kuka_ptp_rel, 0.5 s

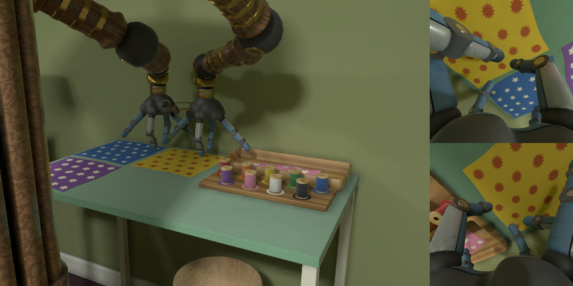R joints 8 67 -91 57 71 -77 42, 776 28 842, 0 0 -100, 99 16 0, 60, tips 0 -40 179, 146 0 158, 0 39 179, -146 0 158. L joints -38 61 88 69 -63 -82 -24, 781 222 839, -1 0 -100, -99 -16 1, 59, tips 0 39 179, 146 0 158, 0 -40 179, -146 0 158. Torso joints 438. Base. Camera -404 -599 1232, 86 43 -27, 45 -89 0

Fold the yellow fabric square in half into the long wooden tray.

R: PTP_REL {A1 -0.93, A2 -0.42, A3 0.17, A4 -1.39, A5 -0.13, A6 0.54, A7 -0.38}
R: GRIP(59.7)
L: PTP_REL {A1 0.19, A2 -0.30, A3 0.03, A4 -0.54, A5 0.21, A6 0.37, A7 0.24}
L: GRIP(59.7)
